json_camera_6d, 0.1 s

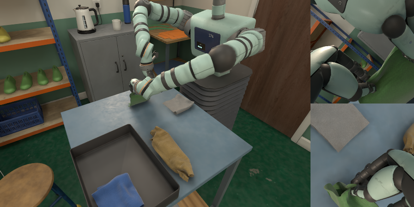R -31 -80 898, -23 48 85, 48 82 -33, 0, tips 11 31 105, 19 41 105, 5 43 105. L -104 -60 874, -23 48 85, 47 82 -33, 0, tips 14 -28 104, 18 -41 105, 3 -40 104. Base. Camera 576, -1 -80 -60
{"right": {"position": [-0.031, -0.080, 0.898], "rotation": [0.848, -0.326, 0.418, 0.476, 0.815, -0.329], "gripper": 0.000, "thumb": [0.011, 0.031, 0.105], "index": [0.019, 0.041, 0.105], "middle": [0.005, 0.043, 0.105]}, "left": {"position": [-0.104, -0.060, 0.874], "rotation": [0.853, -0.323, 0.410, 0.470, 0.817, -0.334], "gripper": 0.000, "thumb": [0.014, -0.028, 0.104], "index": [0.018, -0.041, 0.105], "middle": [0.003, -0.040, 0.104]}, "base": [0.000, 0.000, 0.000]}

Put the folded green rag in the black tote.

{"right": {"position": [-0.030, -0.079, 0.899], "rotation": [0.849, -0.326, 0.415, 0.475, 0.815, -0.331], "gripper": 0.000, "thumb": [0.016, 0.059, 0.091], "index": [0.016, 0.024, 0.097], "middle": [0.004, 0.035, 0.101]}, "left": {"position": [-0.104, -0.059, 0.874], "rotation": [0.853, -0.321, 0.412, 0.469, 0.817, -0.335], "gripper": 0.000, "thumb": [0.016, -0.055, 0.092], "index": [0.015, -0.021, 0.094], "middle": [0.004, -0.033, 0.100]}, "base": [0.000, 0.000, 0.000]}
